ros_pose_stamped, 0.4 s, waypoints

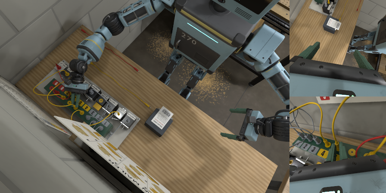R 720 -331 113, 75 42 -51, 50 -87 2, 11. L 385 326 337, 10 -58 -81, -99 -16 -1, 110. Base. Camera 775 92 1140, -30 -14 -94, -60 79 7
right_pose: {position: {x: 0.7201, y: -0.3312, z: 0.1132}, orientation: {x: -0.838, y: -0.228, z: -0.481, w: 0.120}}
right_gripper: {position: 0.0111}
left_pose: {position: {x: 0.3854, y: 0.3264, z: 0.3374}, orientation: {x: 0.723, y: -0.617, z: 0.239, w: 0.198}}
left_gripper: {position: 0.1100}
base: {forward: 0.0000, left: 0.0000, turn_left: 0.000}

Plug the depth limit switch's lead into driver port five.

right_pose: {position: {x: 0.7207, y: -0.3305, z: 0.0959}, orientation: {x: -0.839, y: -0.228, z: -0.478, w: 0.122}}
right_gripper: {position: 0.0000}
left_pose: {position: {x: 0.3854, y: 0.3265, z: 0.3375}, orientation: {x: 0.723, y: -0.617, z: 0.239, w: 0.198}}
base: {forward: -0.0001, left: 0.0001, turn_left: 0.000}
